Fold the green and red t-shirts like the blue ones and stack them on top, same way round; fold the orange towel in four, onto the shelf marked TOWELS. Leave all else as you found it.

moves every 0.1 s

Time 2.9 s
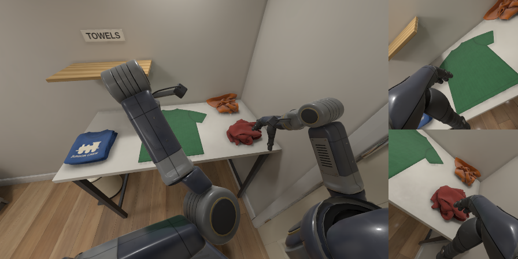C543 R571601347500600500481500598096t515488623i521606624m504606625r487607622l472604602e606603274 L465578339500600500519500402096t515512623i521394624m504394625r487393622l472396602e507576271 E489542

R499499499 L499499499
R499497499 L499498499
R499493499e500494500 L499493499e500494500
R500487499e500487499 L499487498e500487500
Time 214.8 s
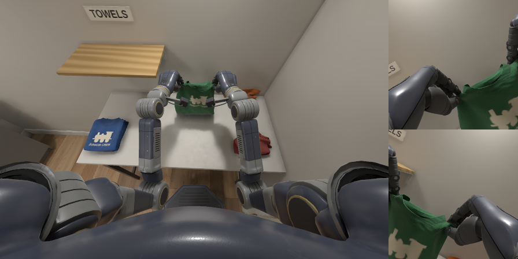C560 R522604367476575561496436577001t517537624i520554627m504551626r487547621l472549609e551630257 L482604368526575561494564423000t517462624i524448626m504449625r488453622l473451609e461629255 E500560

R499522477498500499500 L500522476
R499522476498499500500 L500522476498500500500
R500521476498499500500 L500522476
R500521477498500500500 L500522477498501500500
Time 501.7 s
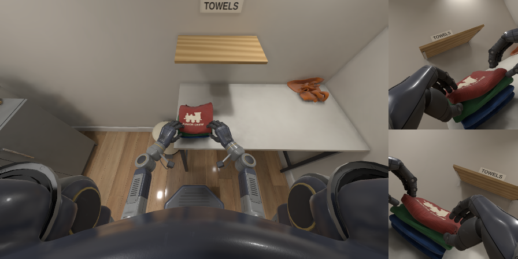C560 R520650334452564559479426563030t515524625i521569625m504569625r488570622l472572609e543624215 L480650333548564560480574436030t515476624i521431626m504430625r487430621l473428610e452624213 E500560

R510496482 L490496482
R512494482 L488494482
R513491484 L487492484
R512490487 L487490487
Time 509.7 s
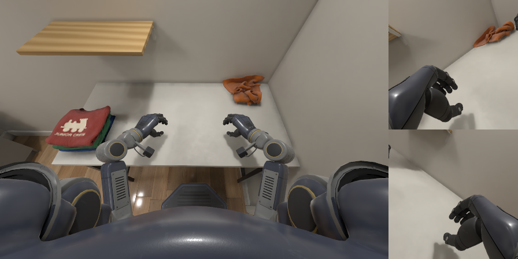C560 R537627326470589535472457586030t515524625i521569625m504569625r488570622l472572609e545626219 L463627325529589534472542414030t515476624i521431626m504431625r487430621l473428610e450626218 E500560

hold
hold
hold
R501500499 L504500501t500507500i500493500m500493500r500493500l500493500
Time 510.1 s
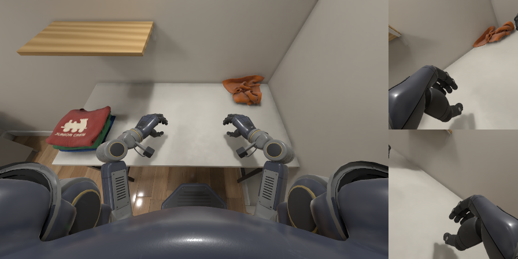C560 R537628326470589535472457586030t515524625i521569625m504569625r488570622l472572609e545626219 L463627325529589534472542414031t515476624i521431626m504430625r487430621l473428610e450626218 E500560

R503500498500501500500 L509499503500501500500
R506500497 L518497507501503500500
R508500496500502500500 L526496512501504500500
R510499495500503499500 L531497515501504500500
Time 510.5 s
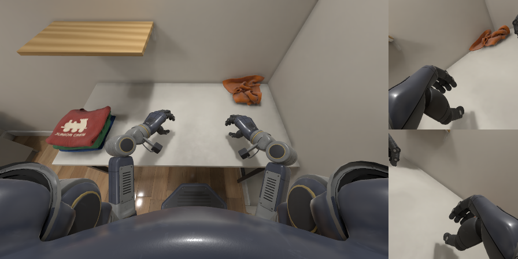C560 R540628325471589535474458587030t515524625i521569625m504569625r488570622l472572609e545626218 L472626330531589533468543415044t515483624i521424626m504424625r487423621l473421610e448628222 E500560

R512499494500503499500 L535497516501504499500
R512499494500503499500 L538497517501505499500
R512499495 L538497517501505500500
R512499495500502500500 L537498517501505500500
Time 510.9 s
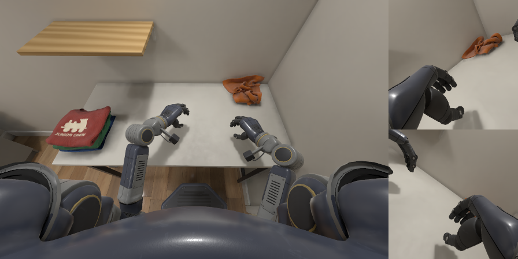C560 R545627323474589536477458588030t515524625i521569625m504569625r488570622l472572609e543625217 L488625337534589532462544418044t515483624i521424626m504424625r487423621l473421610e446631234 E500560

R512498495500503500500 L537499517502505499500
R512498494500503499500 L537499518502504499500
R512498495500503499500 L536500517502503500500
R512498495500503500500 L536501517502503500500
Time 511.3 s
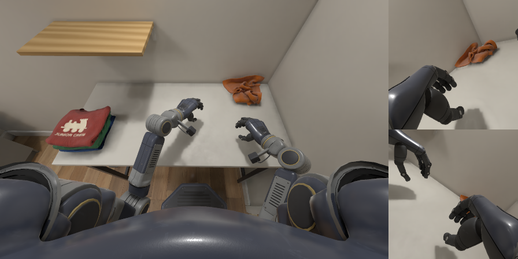C560 R550627321476590537481458589030t515524625i521569625m504569625r488570622l472572609e541625216 L504626346536588532458546422044t515483624i521424626m504424625r487423621l473421610e446631247 E500560

R512498495500503500500 L537501517502502500500
R512498495501503499500 L537502518502501501500
R512498495501503499500 L536503517502501501500
R512498496500503499500 L536504517502501500500
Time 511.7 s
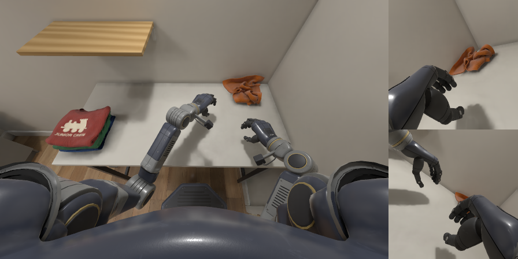C560 R556626319479590539485457589030t515524625i521569625m504569625r488570622l472572609e540624216 L520627354535588533455547424044t515483624i521424626m504424625r487423621l473421610e449630260 E500560

R512498496500503500500 L536505517502501500500
R511498496500502500500 L536506518502501500500
R512498496 L535506519502502500500
R512497496 L535507518
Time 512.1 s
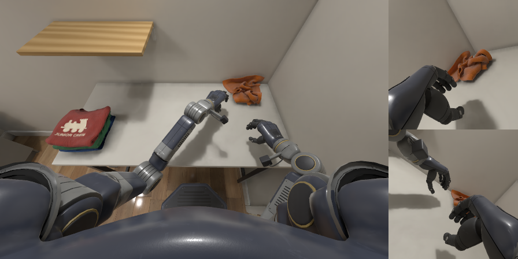C560 R561625318480590540487457590030t515524625i521569625m504569625r488570622l472572609e539625218 L536630363536587534453548426044t515483624i521424626m504424625r487423621l473421610e455626271 E500560

R512497496500501500500 L535508518501501501500
R512497496 L536509518502501501500
R512497496 L535509518502501500500
R511497497 L531509517502501500500
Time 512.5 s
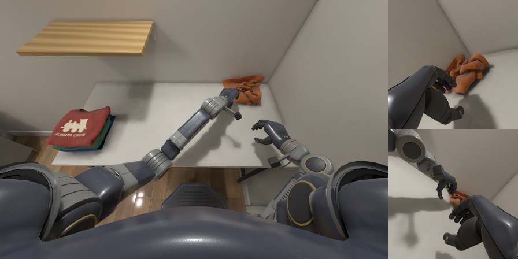C560 R566624316480590540487457590030t515524625i521569625m504569625r488570622l472572609e539626222 L552634371535587535451549428044t515483624i521424626m504424625r487423621l473421610e463620281 E500560

R509497498 L526508515502501500500
R506498498 L517506510
R503498498 L510503505
L503501502
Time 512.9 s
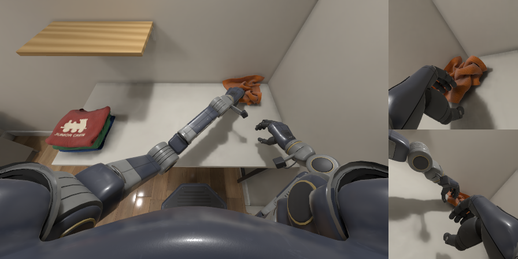C560 R569623316480590540488457590030t515524625i521569625m504569625r488570622l472572609e540628225 L559636375535586536451550429044t515483624i521424626m504424625r487423621l473421610e470615286 E500560

hold
R499500499
hold
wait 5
L500499500
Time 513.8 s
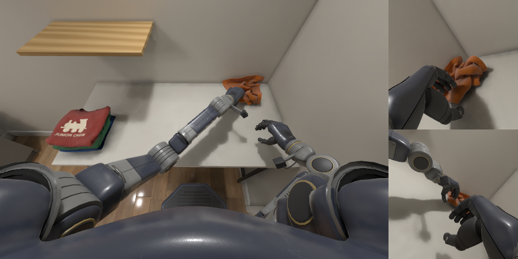C560 R569623316480590540487458590030t515524625i521569625m504569625r488570622l472572609e540628225 L559637375535586536451550429044t515483624i521424626m504424625r487423621l473421610e470614286 E500560

L501500501
L503502502
L504503503
L506503504
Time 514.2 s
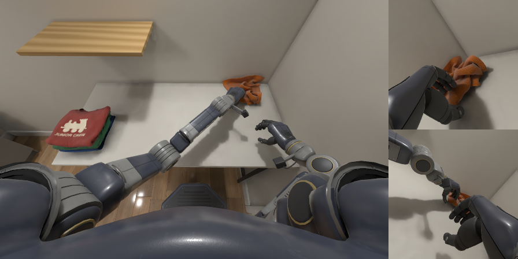C560 R569623316480590540487458590030t515524625i521569625m504569625r488570622l472572609e540628225 L561638376535586536451550429044t515483624i521424626m504424625r487423621l473421610e471613287 E500560

L506503505
L506502506
L505500507
L505499507
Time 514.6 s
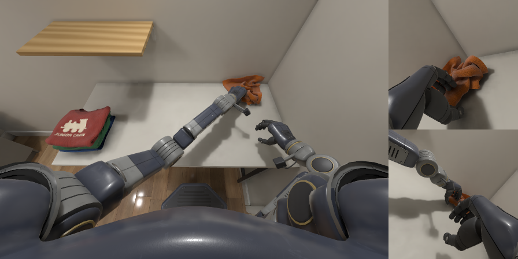C560 R569623316480590540487458590030t515524625i521569625m504569625r488570622l472572609e540628225 L564639380535586536451550429044t515483624i521424626m504424625r487423621l473421610e475610289 E500560

L504499508
L504500509
L504499509
L503499508
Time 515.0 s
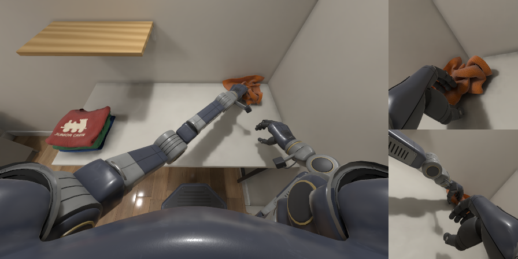C560 R569623316480590540487458590030t515524625i521569625m504569625r488570622l472572609e540628225 L566639384535586536451550429044t515483624i521424626m504424625r487423621l473421610e478605292 E500560

L502499507
L501499504
L500498502
hold
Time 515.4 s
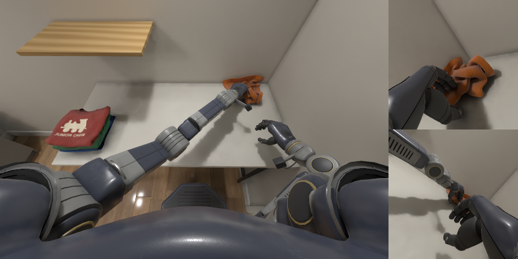C560 R569623316480590540487458590030t515524625i521569625m504569625r488570622l472572609e540628225 L566639386536586536451550429044t515483624i521424626m504424625r487423621l473421610e480602294 E500560

L500499500
hold
L499499499
hold
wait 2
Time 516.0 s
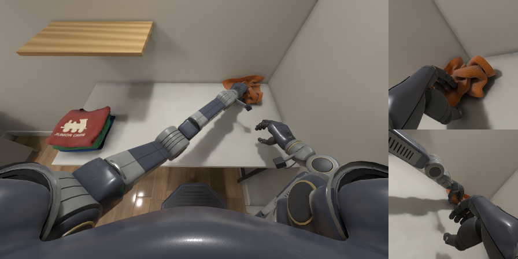C560 R569623316480590540487458590030t515524625i521569625m504569625r488570622l472572609e540628225 L566639386536586536451550429044t515483624i521424626m504424625r487423621l473421610e480601294 E500560

L499500499498500502500t500495500i500506500m500505500r500505500l500503500
L499501498496501503500
L499501497496501503500t500495500i500506500
L498502497496500503500t500496500i500506500m500504500r500504500l500503500
